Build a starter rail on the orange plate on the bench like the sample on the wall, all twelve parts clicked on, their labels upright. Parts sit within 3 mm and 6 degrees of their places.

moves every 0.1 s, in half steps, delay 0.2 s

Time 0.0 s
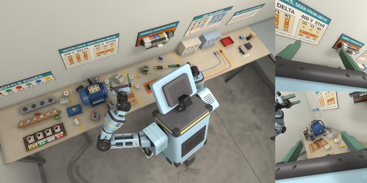C566 R607820438400506493493509599110e702877419 L501775398484507598596476518110e482824295

hold
R500494500e507490500 L500494500
R500480500e518470503 L501478498e502476491
R501464498502500501500e523450502 L502462497502500501500e502456487
R501452498e522440504 L504450495e503448490
R501446498e520436507 L502444497e504446495
R500448500e516440505 L501448498500500500500e504448495
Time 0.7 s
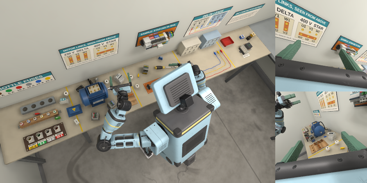C566 R607814438400506493493508599110e705871420 L501769397483506598596477518110e482819294

R500458500500500500500e512448497 L500458500e507454490
R502462501e512450491 L500462500e507456488
R502460501e514448491 L500462500e508454486
R500464500e516444489 L499464502e509454484
R499476502e516450482 L496478505e510458480
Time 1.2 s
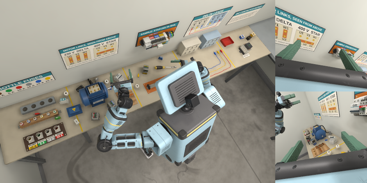C566 R607801438400506493493508599110e710854420 L502755397484506598596477517110e484804292

R498496503498500499500e515466484 L495498506498500499500e508476483
R498506503e510486493 L496510505
R499506502498500499500e504498501 L498508503498500499500
hold
hold
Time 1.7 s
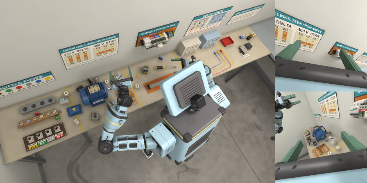C566 R606798438400506492493509599110e713844417 L501753398484507598596476518110e486796288

hold
hold
L500496500501500498500
L499492504504500498500
L500488507508500496500
L500486510510500493500e499500504
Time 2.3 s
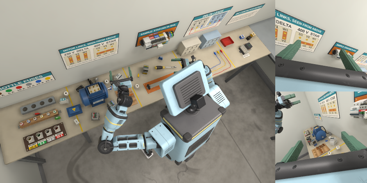C566 R606797438400506493493509599110e714844417 L501752398484507598595476518110e486796289

L499482512513500492500e500498507
L499478514516500492500e500500510
L501478518517500490500e499502514
L501474518520502490500e499502514
L504474518521504488500e499504514
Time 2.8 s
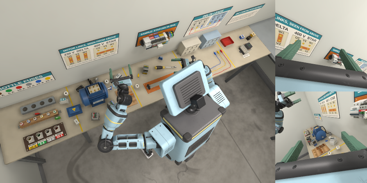C566 R607797438400506492493509599110e714844417 L501748401484497599594468515110e485797291

L508470519524506488500e500504517
L514468521527510488500e500504520
L519472522526512489500e502506521
L524472521524516488500e502506524
L530474520524520488500e502504524
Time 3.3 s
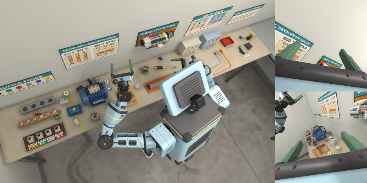C566 R606797438400506493493509599110e713844417 L502740407487478597590456502110e485798296

L539482521522522491500e501506526
L547482520522526494500e502506527
L554490521519530494500e502506527
L562500521512534497500e504506528
L570510520508536499500e504506531
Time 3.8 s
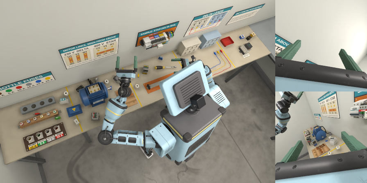C566 R606797438400506492493509599110e714844417 L512734413502457590583451475110e486799303

L577518520504538501500e504504531
L583536522496542505500e506504532
L586546522491542508500
L586562522484542511500e506504532
L583576522476540512500e507502530
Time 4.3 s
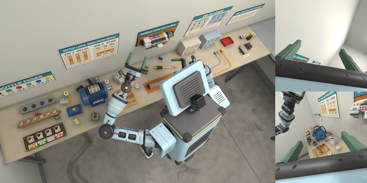C566 R607797438400506493493509599110e713844417 L532738419533452581568453444110e487800311

L583592522468536516500e509502532
L577602520464532518500e509500532
L566618522457528521500e511502533
L557624520452522524500e511500533
L546632519448514526500e512498531
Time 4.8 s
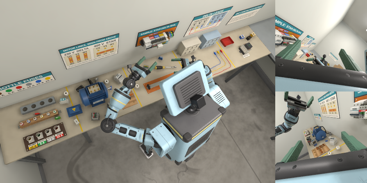C566 R607797438400506493493509599110e713844417 L555761426566477572552445435110e489802321

L530642517447506528500e513500530
L516640515447498531500e513500530
L502642514449492532500e513502530
L488634513452486534500e513500530
L474626511454480535500e514498528
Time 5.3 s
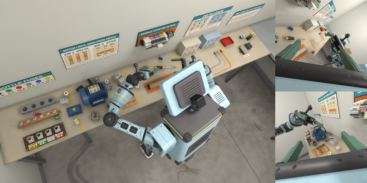C566 R607797438400506493493509599110e714844417 L566798431573528563561432460110e493803329

L464618508458474536500e515500526
L454606508464468535500e514500525
L448596506469464534500e514500525
L441580506477464535500e515500524
L436566505481462536500e516500522
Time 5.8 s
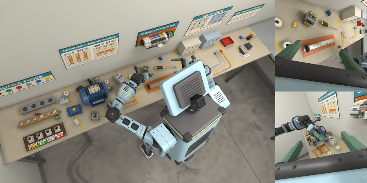C566 R607797438400506493493509599110e713844417 L558833434544572553584446503110e497803337

L436554505485460534500e515502524
L436542505492462531500e514502521
L439530505497464530500e513500520
L441520506500464530500e514498518
L448516503502466527500
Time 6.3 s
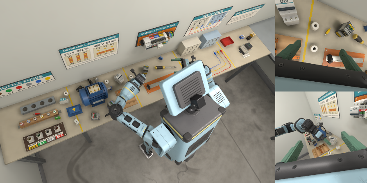C566 R606797438400506492493509599110e713844417 L541851435500588547588478542110e500804343

L454504505506468525500
L458500503509472522500
L462496504508476519500
L468494503508478519500
L474494501508482516500
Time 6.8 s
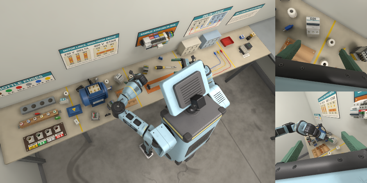C566 R607797438400506493493509599110e714844417 L527854436464582544574496567110e504804347

L480492500509486512500
L484492501508488509500
L489494502505490506500
L492498501504494505500
hold
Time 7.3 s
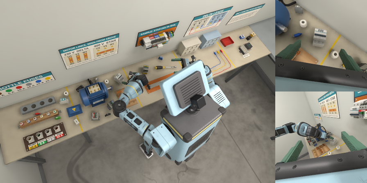C566 R607797438400506492493509599110e713844417 L520852436446573543562500578110e505804349

L500500500
hold
hold
R476520502501506486500 L496506502500500500490
R452544504502512471500 L494512505500500500474
R439558505505520454500e459466562 L490516507
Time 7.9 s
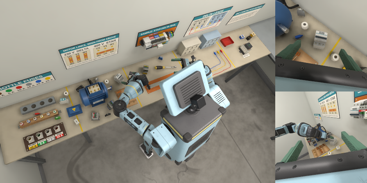C566 R607797438400506492493509599110e713844417 L519851436444571542560500580110e506804350

R435566507507530440500e403486573 L490518507500500500488
R434564511511536438500e374484576 L486524509
R439560512511540441500 L482532514
R443554513513540445500 L481532516
R447550511515536454500 L482528514
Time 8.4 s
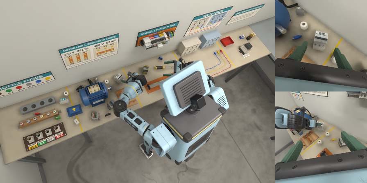C566 R590813439413548514517501599110e696837433 L516856438443571542560500580075e506806350

R458538506512526467500e409470522 L488516509
R470526503507516480500e450470517
R486514502504506491500e477480510
hold
hold
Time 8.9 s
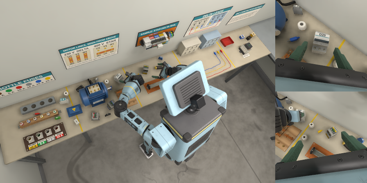C566 R577824441444571542540479589110e667828442 L512862441443571542560500580075e508809351

hold
L491510506
L483520512
L477530518
L473534522499500502500
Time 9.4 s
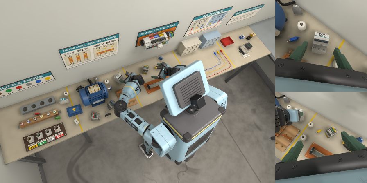C566 R576825441444571543540478589110e667827443 L511862441443571542560500580075e508809351

L473534522
L476530519
L481524516
L487516510
L494508505
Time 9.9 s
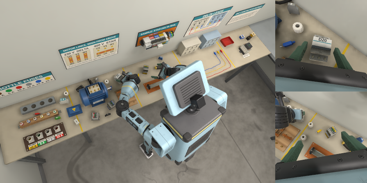C566 R576825441444571543540478589110e667827443 L504871447443571542560501580075e511813353

hold
hold
L501500498500500500467
hold
hold
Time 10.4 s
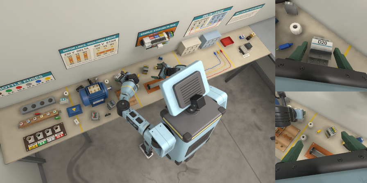C566 R576825441444571543540478589110e667827443 L503873448443571542560501580075e512814354

hold
hold
hold
R485492524492512507500e497480508 L500478500
R469480549484526518500e486476509 L502454501502502497500
R457472565475540526500e469490502 L506426505509510492500
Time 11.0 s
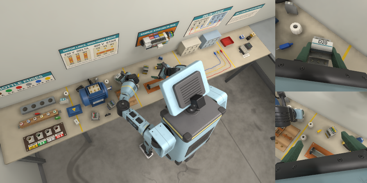C566 R576825441444571543540478589110e667827443 L503873448443571542560501580053e512814354

R453474570471550533500 L523420500512516487500
R453470570469550534500 L562430497517522480500e462472467
R458472566472546534500 L600454492521528476500e471490468
R467478555479534524500 L617474490522530474500e480510470
R476482539489520514500 L621484488519530474500e490518477
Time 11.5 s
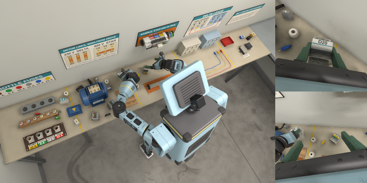C566 R565818458444569546572512569110e657825443 L510856448456572554568487572053e505807348

R487492520497510508500 L621494485512528481500e502518494
L619494484507526490500e512514511
L620498482498522499500e524508531
R503500500500500500500 L616500482494518508500e538502546
L612496484491512516500e553492559
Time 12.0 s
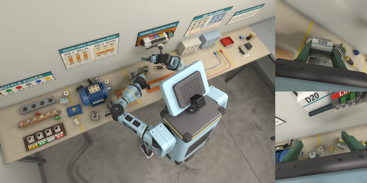C566 R559815467444567549580528553110e651824441 L542852445486568572580464549053e503810344

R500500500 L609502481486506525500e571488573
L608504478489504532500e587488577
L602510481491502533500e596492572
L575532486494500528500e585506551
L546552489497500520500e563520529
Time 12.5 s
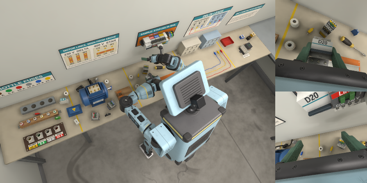C566 R559815467444567549580528553110e651824442 L573853440481572566589485543053e520809362

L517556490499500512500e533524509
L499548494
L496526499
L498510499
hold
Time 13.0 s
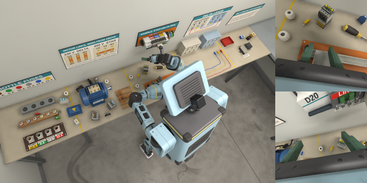C566 R559815467444567549580528553110e651824442 L585865438468570564590501543042e534813369

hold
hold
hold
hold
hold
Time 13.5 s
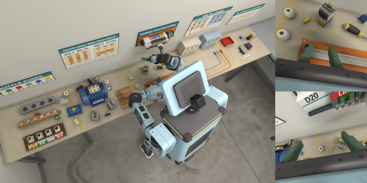C566 R559815467444567549580528553110e651824442 L584866438469570564590501543042e534813369

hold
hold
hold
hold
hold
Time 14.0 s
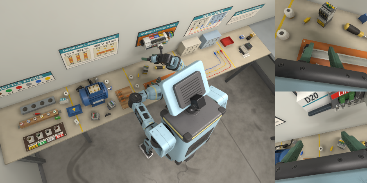C566 R559815467444567549580528553110e651824442 L584866438469570564590501543042e534813369

hold
L512480481502506494508
L523460460502514487526
L533452439504524481500
L539458424504530478515
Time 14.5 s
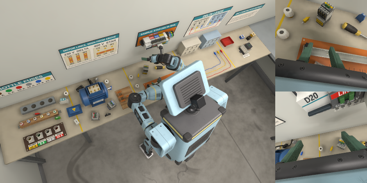C566 R559815467444567549580528553110e651824442 L586863435473571565592498540054e532813368

L536476412505528494500e469494482
L532500407506520512500e500498500
L529522412508514519500e524496518
L523534422510510520500e542478531
L513536452508506513500e540472530
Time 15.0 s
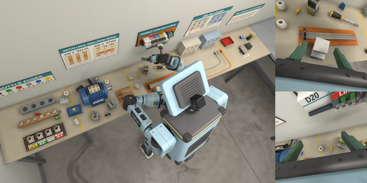C566 R559815467444567549580528553110e651824441 L596857413492568573598493518076e523811364

L506532482504502505500e530476520
L501522496e514490511
L500506500
hold
hold
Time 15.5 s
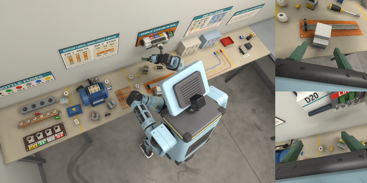C566 R559815467444567549580528553110e651824442 L599864404489564576599500514076e531806370

L500508510
L498518523499502502500
L496526532
L495532536
L496534539
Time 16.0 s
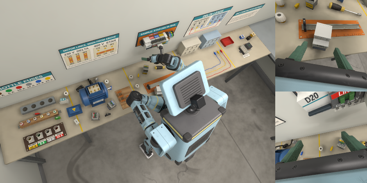C566 R559815467444567549580528553110e651824442 L598867407489564576599501513076e531807370

L496532539
L497530538e504504501
L496528532e506502502
L496522525e506502502
L498516516e504502501
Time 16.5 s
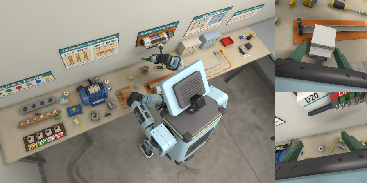C566 R559815467444567549580528553110e651824442 L597876418489564576599501513076e532810369

hold
hold
L500500500
L500500500500500500467
hold
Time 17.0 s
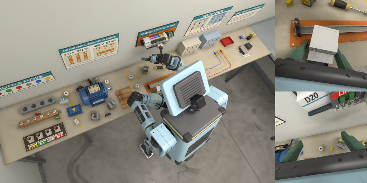C566 R559815467444567549580528553110e651824441 L596879421490564576599501513076e533810370

hold
hold
hold
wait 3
L502476501500500497500
L499448502500496490500
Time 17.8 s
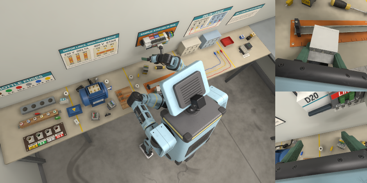C566 R559815467444567549580528553110e651824441 L596879421490564576599501513053e533810370

L490424503497486470500e455468484
L475416504494478451500e428474466
L442434511493466440500e405492439
L410460517492456437500e403512420
L396476520494448438500e415522417
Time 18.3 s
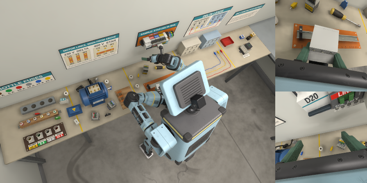C566 R559815467444567549580528553110e651824442 L594864421497568574595480523053e523804366

L394490518495442444500e436530425
L394494521499436452500e455532437
L397494521501432456500e469530444
L398496519503432455500e477530450
L398494519506432455500e480528453
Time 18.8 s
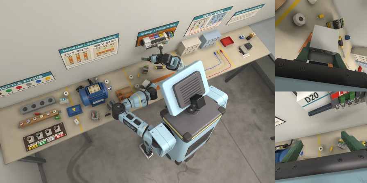C566 R559815467444567549580528553110e651824442 L567858426499571570548439563053e503810345

L400496518509434454500e485528456
L401496519510436453500e490532460
L403498523509440447500e501556456
L409502525509446442500e518578456
L412508527508454436500e522568464
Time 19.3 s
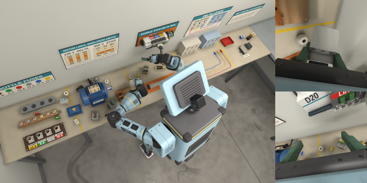C566 R559815467444567549580528553110e651824442 L539857431486570570473430566053e498819332

L419514532506460432500e524554481
L433528543501466428500e526538505
L449542549498472429500
L467548548497478440500
L483550542496484455500
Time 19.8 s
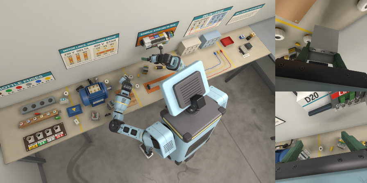C566 R559815467444567549580528553110e651824442 L516862439502572569414466538053e504835326

L494546528498492476500
L498538516499498492500
L501520506
hold
hold
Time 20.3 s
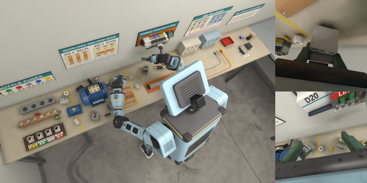C566 R559815467444567549580528553110e651824442 L510876448519570568403500526053e511838334

L500498500
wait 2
L500502500
L500506500
L500510500
L500508500502500501500
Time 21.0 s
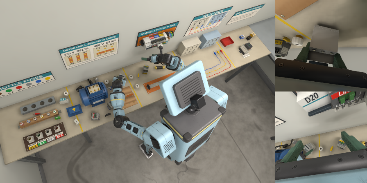C566 R559815467444567549580528553110e651824442 L510877448519570568404500526053e512838334

L500508500
L500506500
L501510498
L500498500
hold
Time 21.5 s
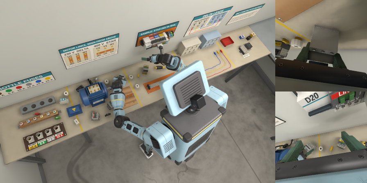C566 R559815467444567549580528553110e651824441 L510879449519570569404500527053e513839335

hold
hold
hold
hold
L500500500500500500516
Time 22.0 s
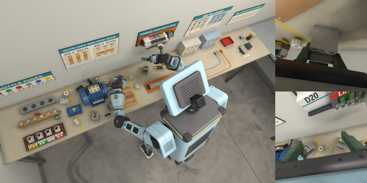C566 R559815467444567549580528553110e651824442 L510879449519570569404499526053e512839334

hold
hold
hold
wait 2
L496484482
L491466466
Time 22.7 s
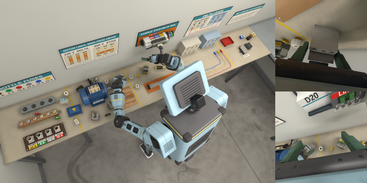C566 R559815467444567549580528553110e651824442 L510879449519570569404499526069e512839335

L488460459
L488460459
L490458460
L490458463499500502500
L496464472498504509500
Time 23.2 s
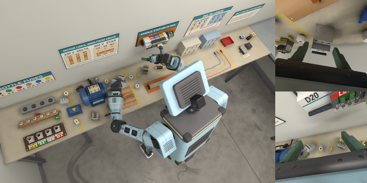C566 R559815467444567549580528553110e651824441 L507869439518570569404499526069e507838326

L502468484494512521500
L510480500489524539500
L512494514485536556500
L512502517481542563500
L509502514475544564497
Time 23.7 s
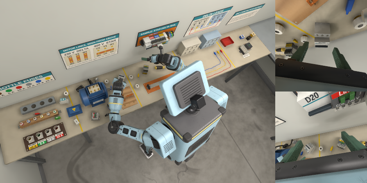C566 R559815467444567549580528553110e651824442 L508861435510577562410480539069e502833323

L508500513472546561497
L506500512469548559500
L506500512465548557500
L506500512463548553500
L508500513460550550500
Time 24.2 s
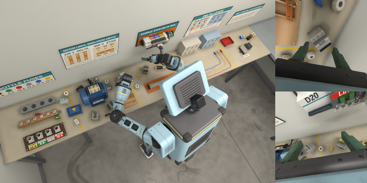C566 R559815467444567549580528553110e651824442 L510862439484590541459456580066e504822339

L509498514457550548500
L511498516456546542500
L510500517458540536500
L506510519470528523500
L503516520484514511500
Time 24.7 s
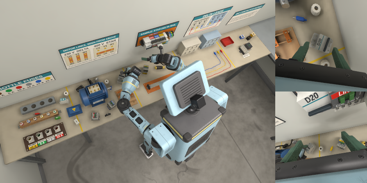C566 R559815467444567549580528553110e651824442 L512862442457589518515488598066e514811357

L500514513
L501504506499502502500
hold
hold
L493512500
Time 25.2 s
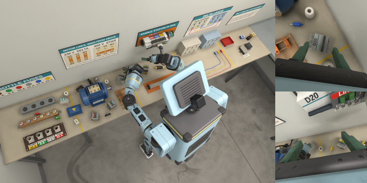C566 R559815467444567549580528553110e651824442 L513864446451587512526501597066e523809364

L487524500503500500500
L483532500
L482532501
L485526504
L490518503
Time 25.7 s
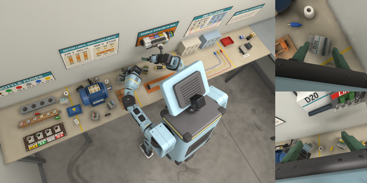C566 R559815467444567549580528553110e651824442 L510869446452587513525500597066e523811363

L496510502
hold
hold
L500502500500500500468
hold
